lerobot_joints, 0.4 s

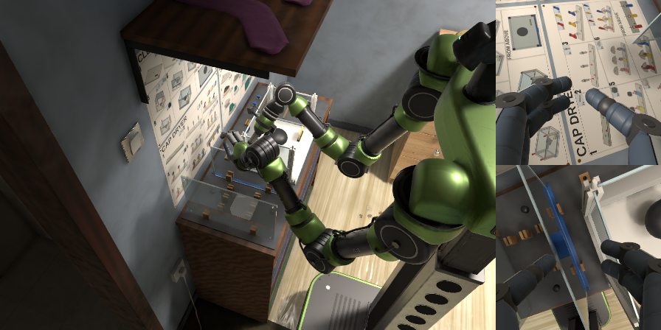R joints 9 15 113 39 -103 109, 584 -240 1064, 27 -8 -96, -28 -96 0, 47, tips 0 -33 145, 12 32 147, -12 31 146. L joints -26 19 114 -1 -97 -19, 638 -83 1193, 76 -60 -26, -7 32 -95, 15, tips 0 16 145, 12 -15 146, -12 -15 146. Torso joints 708. Base. Camera 253 710 2105, 23 -60 -76, -93 -36 0
{"right_j1.pos": 9.4, "right_j2.pos": 14.9, "right_j3.pos": 113.3, "right_j4.pos": 39.1, "right_j5.pos": -102.8, "right_j6.pos": 108.5, "right_grip.pos": 37, "right_thumb_x.pos": 0.0, "right_thumb_y.pos": -32.8, "right_thumb_z.pos": 145.3, "right_index_x.pos": 11.5, "right_index_y.pos": 31.7, "right_index_z.pos": 146.7, "right_middle_x.pos": -11.5, "right_middle_y.pos": 31.5, "right_middle_z.pos": 146.1, "left_j1.pos": -26.3, "left_j2.pos": 19.5, "left_j3.pos": 114.2, "left_j4.pos": -0.8, "left_j5.pos": -97.0, "left_j6.pos": -19.1, "left_grip.pos": 12, "left_thumb_x.pos": 0.0, "left_thumb_y.pos": 16.3, "left_thumb_z.pos": 144.9, "left_index_x.pos": 11.5, "left_index_y.pos": -15.3, "left_index_z.pos": 146.0, "left_middle_x.pos": -11.5, "left_middle_y.pos": -15.5, "left_middle_z.pos": 146.4, "t1.pos": 707.5, "forward.pos": 0.0, "left.pos": 0.0, "turn_left.pos": 0.0}

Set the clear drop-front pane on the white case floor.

{"right_j1.pos": 7.4, "right_j2.pos": 11.6, "right_j3.pos": 112.2, "right_j4.pos": 44.2, "right_j5.pos": -104.7, "right_j6.pos": 94.5, "right_grip.pos": 38, "right_thumb_x.pos": 0.0, "right_thumb_y.pos": -32.9, "right_thumb_z.pos": 145.2, "right_index_x.pos": 11.5, "right_index_y.pos": 32.5, "right_index_z.pos": 146.6, "right_middle_x.pos": -11.5, "right_middle_y.pos": 32.1, "right_middle_z.pos": 146.0, "left_j1.pos": -26.3, "left_j2.pos": 19.5, "left_j3.pos": 114.1, "left_j4.pos": -0.8, "left_j5.pos": -97.0, "left_j6.pos": -19.1, "left_grip.pos": 11, "left_thumb_x.pos": 0.0, "left_thumb_y.pos": 16.3, "left_thumb_z.pos": 144.9, "left_index_x.pos": 11.5, "left_index_y.pos": -15.4, "left_index_z.pos": 145.9, "left_middle_x.pos": -11.5, "left_middle_y.pos": -14.8, "left_middle_z.pos": 146.4, "t1.pos": 707.5, "forward.pos": -0.1, "left.pos": -0.2, "turn_left.pos": 0.0}
